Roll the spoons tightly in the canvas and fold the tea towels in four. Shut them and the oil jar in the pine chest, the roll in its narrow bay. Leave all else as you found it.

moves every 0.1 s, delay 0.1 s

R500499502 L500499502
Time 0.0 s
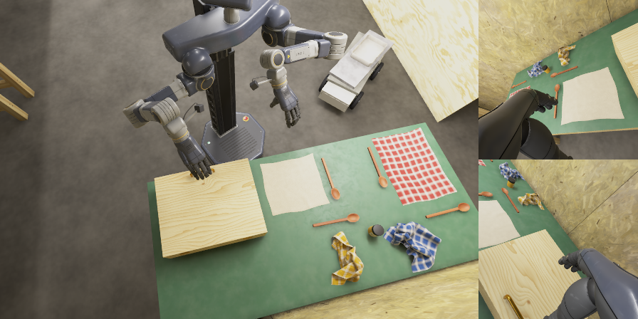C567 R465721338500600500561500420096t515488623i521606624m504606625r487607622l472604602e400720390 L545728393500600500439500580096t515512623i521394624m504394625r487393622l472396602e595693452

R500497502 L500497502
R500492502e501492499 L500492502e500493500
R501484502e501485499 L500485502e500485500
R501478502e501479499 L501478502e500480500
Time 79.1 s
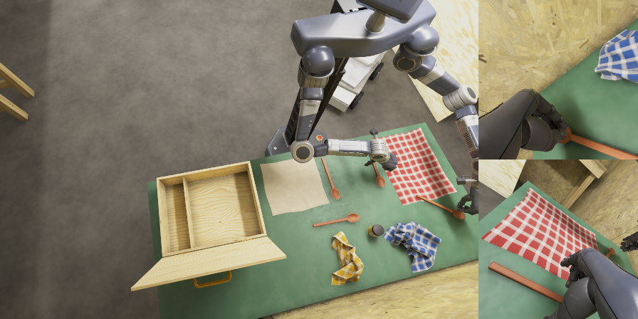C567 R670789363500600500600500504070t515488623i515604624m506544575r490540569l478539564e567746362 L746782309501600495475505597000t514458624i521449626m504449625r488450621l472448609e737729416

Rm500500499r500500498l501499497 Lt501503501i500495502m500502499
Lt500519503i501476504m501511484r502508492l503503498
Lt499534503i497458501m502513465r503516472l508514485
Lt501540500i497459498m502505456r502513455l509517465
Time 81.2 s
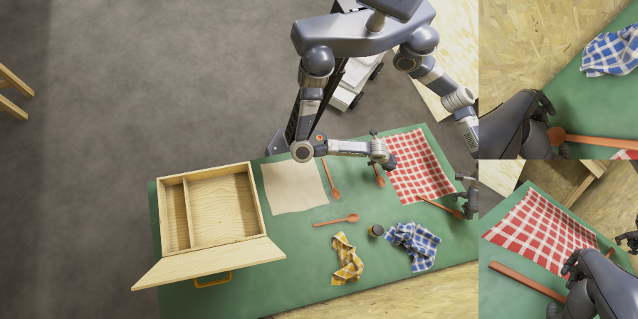C567 R670790363500600500600500504027t516517608i516574608m506543574r490540566l479539560e567746362 L744785310501600496496504600027t516483608i516426608m506456574r490460566l478461560e735731416

Rt500504499i500495500 L496503502500508500500t501496499i501505500
R498500501500499500500i500497499 L496503503500508500500i500503500
R498501501t500499500i500497500 L496503503501508500500t500501500i500503500
Rt500502500 L496502502501508500500t500498500
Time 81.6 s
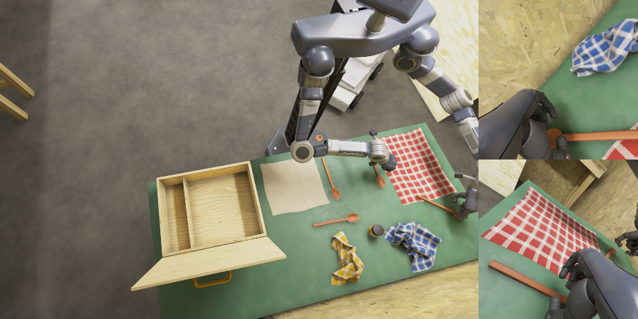C567 R670790363500600500600500505017t517523607i517568608m506543574r490540566l479539560e567746362 L743787311500600497509503600017t517476606i517432608m506456574r490460566l478461560e734732415

R499501500t501504500 L496502502500508500500t500496500
Rt500502499i500498499 L497503502500507500500t500498499i501503498l501499499
R499500501t501504498i501495498m500500498r500500498l500500498 L497503502501507500500t500498500i500501500
R498500501t500500499i500499500m500501500r501500500l500500499 L496502503501508499500t500498499i501503499
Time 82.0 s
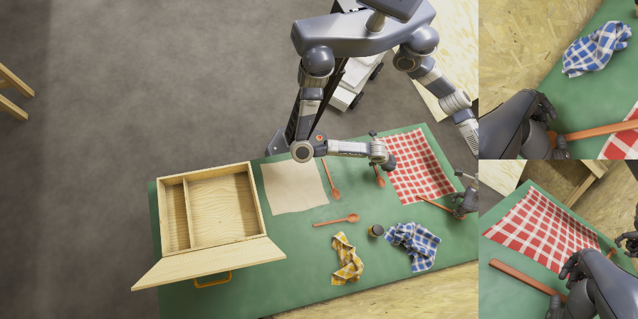C567 R670791363500600500600500505014t517526606i517567608m506543574r490540566l479539560e567747362 L742788311500600498519502598014t517474606i517433608m506456574r490460566l479461560e733732414

R498501501t500503499i500497499m500500499r500500499 L496502502500508499500t500499501i500499501
Rt500500501i500503501m500500502r500500501l500500501 L496503502500508500500
R499501501 L496503502501508500500
R499501500 L497502503501508500500
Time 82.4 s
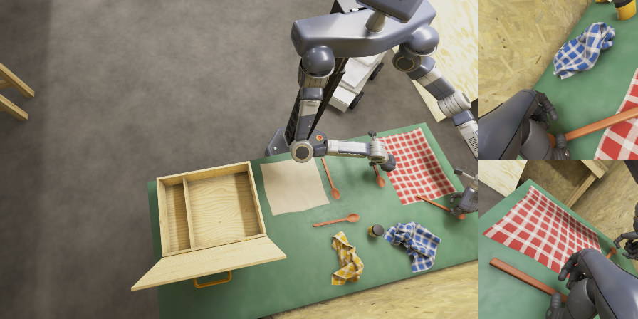C567 R670791363500600500600500505010t517528605i518564607m506543573r490540565l478539559e566747362 L741790312500600499530501595012t517472607i518434608m506456574r490460566l479460559e732733411

L497502503501508500500
R499500501l501500500 L497503503500508500500
R499500501 L497502502500506500500
L496501502500504500500
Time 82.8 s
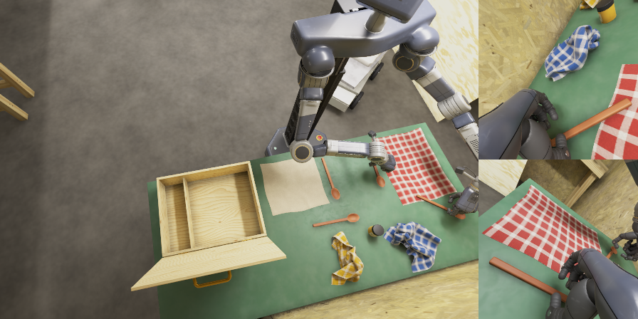C567 R670792363500600500600500505012t517528606i518567608m506543575r490540566l479539560e566747362 L740792313500600500543501590013t517472607i518434608m506456574r490460566l479460559e730732408

hold
hold
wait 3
L500499502
hold
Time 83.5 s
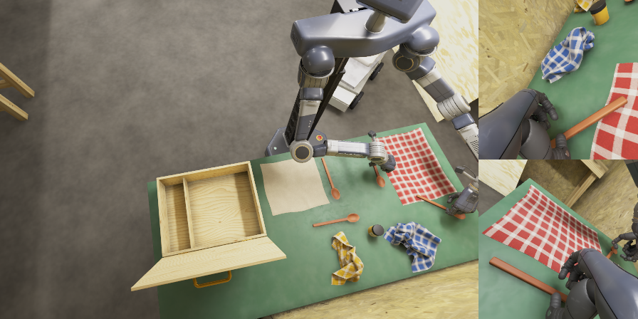C567 R670792363500600500600500505012t517528606i518567608m506543575r490540566l479539560e566747362 L740792313500600500545500589013t517472607i518434608m506456574r490460566l479460559e730732408

hold
hold
R499502501 L498502501
R499505501 L498504501
R500508501500499500500 L499506501501501499500e497496495
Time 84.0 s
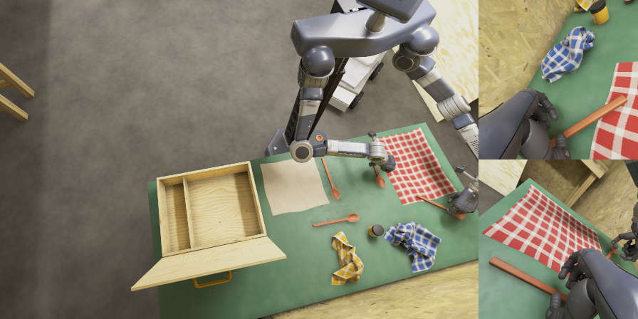C567 R670792363500600500600500505012t517528606i518567608m506543575r490540566l479539560e566747363 L740793313500600500545500589013t517472607i518434608m506456574r490460566l479460559e730732408

R501509501 L499508502
R501510501 L499509502500500500500
R501510501 L498510502
R501510501 L498509501
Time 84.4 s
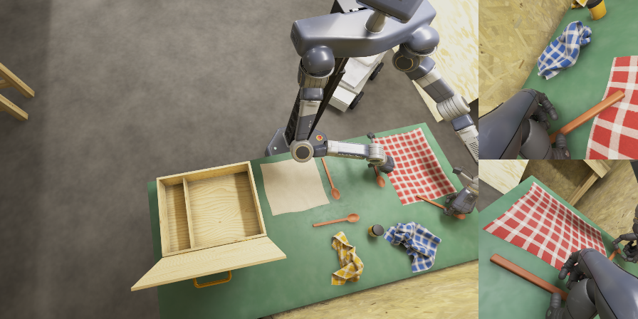C567 R671796363500600500600500506012t517528606i518567608m506543575r490540566l479539560e567749364 L740797313500600501546499589013t517472607i518434608m506456574r490460566l479460559e729732407

R500510501e502501500 L498508501
R500508501 L499507502
R500505501 L499505502
R500503501
